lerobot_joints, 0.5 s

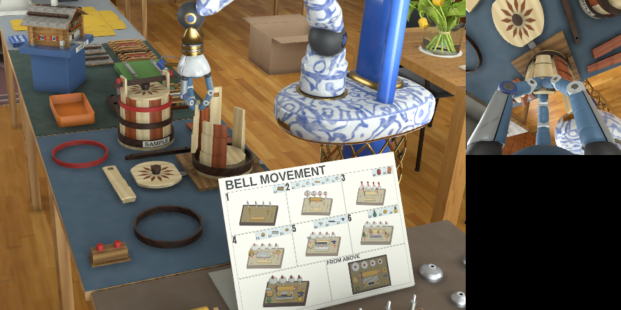R joints -30 33 -47 107 31 56 129, 485 -38 203, -4 5 -100, -94 -34 2, 6, tips 0 -10 145, 7 2 143, -13 8 146. Torso joints 575. Base. Camera 1337 1449 899, -50 -75 -44, -84 53 4
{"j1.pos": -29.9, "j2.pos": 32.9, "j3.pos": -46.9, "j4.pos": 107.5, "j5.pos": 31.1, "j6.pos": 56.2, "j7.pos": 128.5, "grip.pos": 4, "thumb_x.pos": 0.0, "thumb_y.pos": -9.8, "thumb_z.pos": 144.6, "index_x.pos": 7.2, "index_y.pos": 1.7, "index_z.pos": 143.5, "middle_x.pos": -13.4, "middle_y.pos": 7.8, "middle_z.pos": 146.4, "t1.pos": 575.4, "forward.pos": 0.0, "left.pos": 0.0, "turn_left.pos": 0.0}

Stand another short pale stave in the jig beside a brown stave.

{"j1.pos": -28.1, "j2.pos": 33.7, "j3.pos": -46.5, "j4.pos": 108.5, "j5.pos": 31.5, "j6.pos": 56.6, "j7.pos": 127.1, "grip.pos": 0, "thumb_x.pos": 0.0, "thumb_y.pos": -3.9, "thumb_z.pos": 141.7, "index_x.pos": -1.8, "index_y.pos": 2.6, "index_z.pos": 139.5, "middle_x.pos": -0.3, "middle_y.pos": -1.6, "middle_z.pos": 138.4, "t1.pos": 575.5, "forward.pos": 0.2, "left.pos": -0.1, "turn_left.pos": 0.0}
